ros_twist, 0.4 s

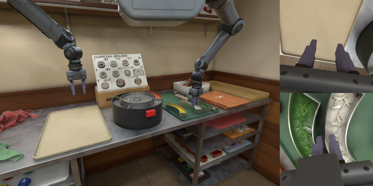R 282 -369 43, 0 0 -100, -29 96 0, 17. L 150 400 218, 0 0 -100, 31 -95 0, 44. Base. Camera -655 164 448, 95 -12 -30, -13 -99 -1

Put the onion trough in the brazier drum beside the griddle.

right_twist: {linear: {x: 0.000, y: 0.000, z: 0.000}, angular: {x: 0.00, y: 0.00, z: 0.00}}
right_gripper: {position: 0.000}
left_twist: {linear: {x: 0.000, y: 0.000, z: 0.000}, angular: {x: 0.00, y: 0.00, z: 0.00}}
left_gripper: {position: 0.044}
cmd_vel: {linear: {x: 0.000, y: 0.000}, angular: {z: 0.000}}
